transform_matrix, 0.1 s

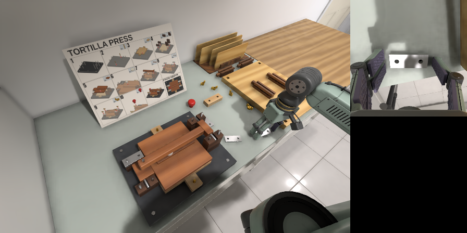R 528 -240 899, 0 0 -100, 5 -100 0, 79. Base. Camera 261 218 1444, 60 -19 -78, -26 -96 3
matrix: 0.999 0.053 -0.002 0.528 0.053 -0.999 0.001 -0.240 -0.002 -0.001 -1.000 0.899; gripper: 0.079
base: 0.000 0.000 0.000

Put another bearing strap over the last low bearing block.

matrix: 0.999 0.053 -0.001 0.528 0.053 -0.999 0.001 -0.240 -0.001 -0.001 -1.000 0.899; gripper: 0.039
